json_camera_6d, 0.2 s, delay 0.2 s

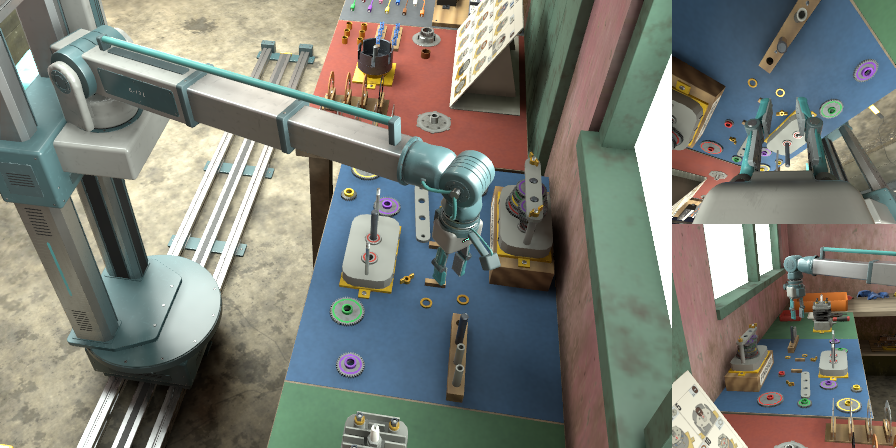R 208 86 1252, 0 69 72, -87 36 -35, 31. Camera 1134, 0 -70 -72
{"arm": {"position": [0.208, 0.086, 1.252], "rotation": [0.499, 0.625, -0.600, -0.866, 0.358, -0.348], "gripper": 0.031}}

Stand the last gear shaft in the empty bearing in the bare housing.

{"arm": {"position": [0.238, 0.140, 1.233], "rotation": [0.500, 0.621, -0.604, -0.866, 0.359, -0.348], "gripper": 0.031}}
